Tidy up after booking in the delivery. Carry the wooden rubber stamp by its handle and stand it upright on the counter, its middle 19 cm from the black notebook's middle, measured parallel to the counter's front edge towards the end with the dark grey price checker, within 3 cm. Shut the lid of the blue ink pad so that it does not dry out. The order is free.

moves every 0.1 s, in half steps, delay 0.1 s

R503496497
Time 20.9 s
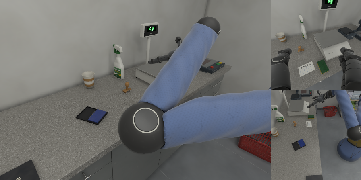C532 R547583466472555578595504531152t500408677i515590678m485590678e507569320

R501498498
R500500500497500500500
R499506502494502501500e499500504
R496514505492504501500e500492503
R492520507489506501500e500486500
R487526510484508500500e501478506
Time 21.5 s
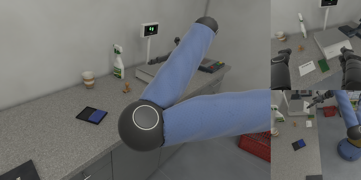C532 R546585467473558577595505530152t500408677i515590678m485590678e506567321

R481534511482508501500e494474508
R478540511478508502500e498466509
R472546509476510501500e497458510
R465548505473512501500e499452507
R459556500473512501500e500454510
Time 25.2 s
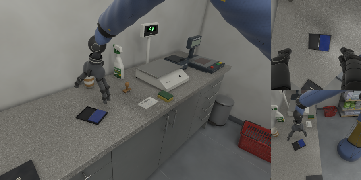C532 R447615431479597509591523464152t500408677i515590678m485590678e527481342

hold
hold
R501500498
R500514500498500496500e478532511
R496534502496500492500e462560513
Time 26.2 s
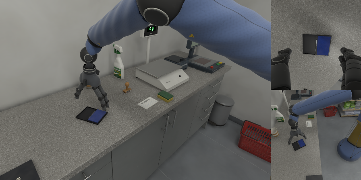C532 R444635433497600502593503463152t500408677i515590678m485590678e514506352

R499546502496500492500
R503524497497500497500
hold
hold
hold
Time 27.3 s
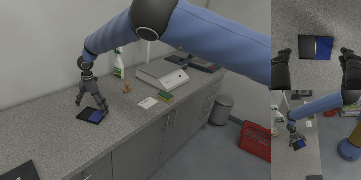C532 R443642434501600499593499463152t500408677i515590678m485590678e512511356

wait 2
R500520497
R500540497
R500546497e482556509
R501536498e482558503
R503526497e487544503
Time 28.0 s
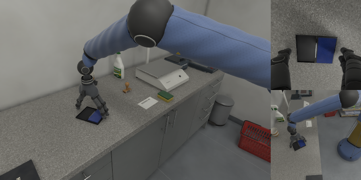C532 R442650434501600499593499463152t500408677i515590678m485590678e509520356

R503512497
R503502497
hold
hold
Rt500505500i500496500m500496500
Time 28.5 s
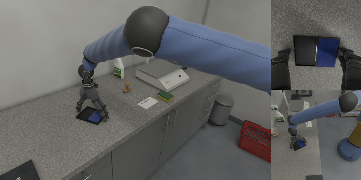C532 R442653434501600499593499463152t500408676i515590678m485590678e509522355

R503500497t500512500i500488500m500488500
Rt500513500
Rt500503502i500498501m500498501
Rt500507502i500496501m500497501
Rt500509503i500494502m500494502
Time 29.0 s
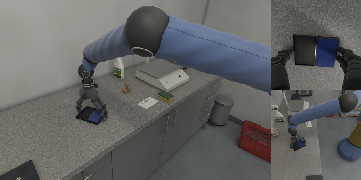C532 R442653433500600500593499463145t500415677i515583678m485583678e509521355

hold
hold
Rt500509502
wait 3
R505496497502500504500t500515503i500489502m500489502
R507490498504500511500t500522503i500483503m500484503
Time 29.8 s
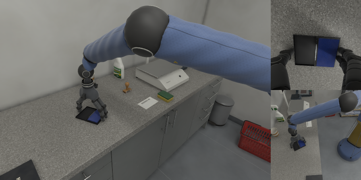C532 R443652433500600500593500463140t500418677i515581678m485581679e509521354

R508484496508500519500t500522503m500483503
R509480495510500523500i500482503m500482503
R512480492510500526500i500481503
R513484493510500526500
R512488494509500520500t500520503i500483503
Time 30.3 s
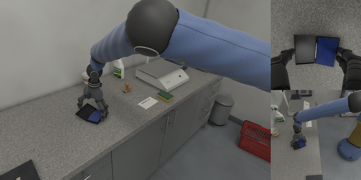C532 R444648433482598506591519464135t500421678i515579678m485578679e510517343

R510492498506500515500
R507496498504500511500t500521502i500484502m500484502
R506500499504500508500
R505500497505500507500
R504500495503500505500
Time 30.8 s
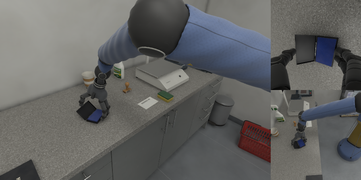C532 R445645433470595512588532466127t500424678i515574679m485574679e512514333

R504502495502500507500
R505504497502500507500
R505504497t500515502i500490502m500490502
R505502497502500504500t500510501i500494501m500494501
R505502497502500507500t500505501i500498501m500498500
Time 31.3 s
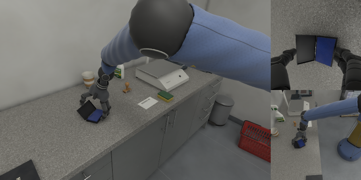C532 R446645432465593514586538467124t500426678i515573679m485572680e512514330

R505502497t500501500i500501500m500501500
R504502495502502504500
R504502495503502505500t500501500i500502500m500502500
R507500495502500507500t500505500i500498499m500498499
R507502495501500508500
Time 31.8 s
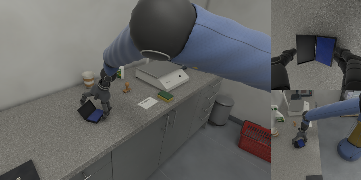C532 R447644432462591516585541467125t500425678i515572679m485573679e512513328

R507500495502500510500
R507500495504500508500t500505500i500497500m500497500
R507500495504500508500t500505500m500496500
R507500495504500511500i500496501
R508498493504500514500t500505501i500496501m500496501
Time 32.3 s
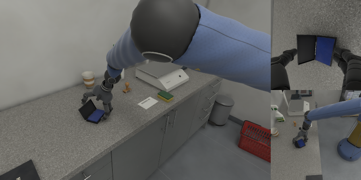C532 R448644432456588517582547468119t500429677i515570678m485570678e513513326

R509500495504500514500i500496501
R508500496504500511500t500504500m500497500
R508502496504500511500i500497500m500497500
R508502496504500514500t500504500
R507500495504500514500t500504500i500497500m500497500
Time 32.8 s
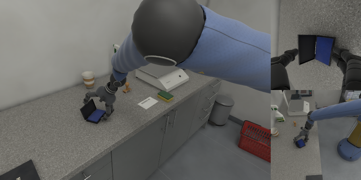C532 R450643431448583520578555470111t500432677i515566678m485566678e513513322

R507502495504500514500t500505500i500497500m500497500e498508496
R507502495506500512500m500497500e498508496
R509502495506500512500t500505500i500497500m500497500
R508502496504500511500t500505500i500497500m500497500
R508502496504500511500t500505500i500497500m500497500
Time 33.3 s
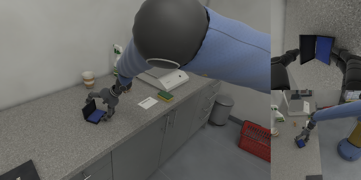C532 R451643430441577523572564472102t500437677i515561678m485561678e514514319

R508502496504500511500t500505500i500497500m500497500
R507502495504500511500t500505500i500497500m500497500
R507502495504500511500t500505500i500497500m500497500
R507502495504500511500t500505500i500497501m500497500
R507502495502500510500t500506500i500497501m500497500
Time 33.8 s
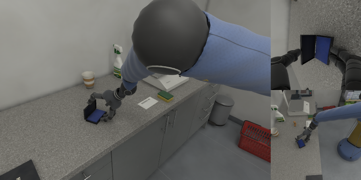C532 R453643430435571525566570474093t500441677i515557678m485556678e514516317

R505502497i500497500m500497500
Rt500505500i500497500m500497500
Rt500506500i500497500m500496500
Ri500497500
Rt500506500
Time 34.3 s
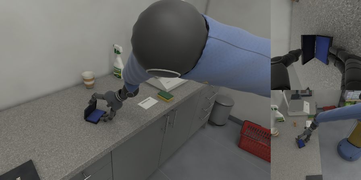C532 R453643430432569526564573475086t500445677i515553678m485552678e513517317

hold
hold
R509488495496502489500
R513474493494502482500t500502500i500501500m500501500
R504470495494500485500t500496500i500505500m500506500
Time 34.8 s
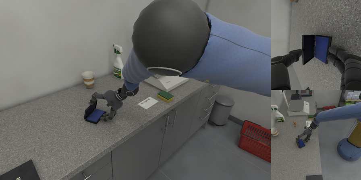C532 R454642429435572526567570473081t500448677i515551678m485551678e514516316

R492476501496498492500t500491500i500508500m500509500
R478488508496500489500t500491500i500508500
R471498510494500482500m500505500
R483510505488500467500e492498545
R507518498484500456500e491496552
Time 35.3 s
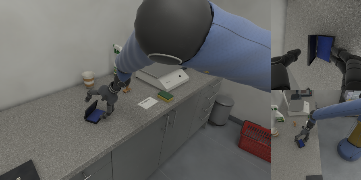C532 R450640431446581521576558470098t500439677i515559678m485559678e515512319

R533514488486500463500
R552508480490500474500
R554508477492500478500
R546510478492498478500
R537514483490498474500
